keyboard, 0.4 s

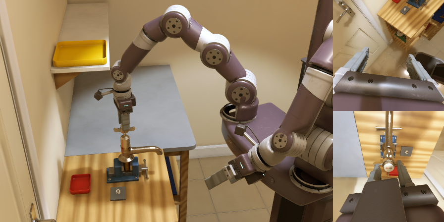R -161 837 1286, 0 100 0, 34 0 -94, 42. L 152 721 828, -62 74 25, 68 36 63, 94. Base. Camera 1871, 0 52 86, 100 0 0

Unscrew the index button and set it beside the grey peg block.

R> x42
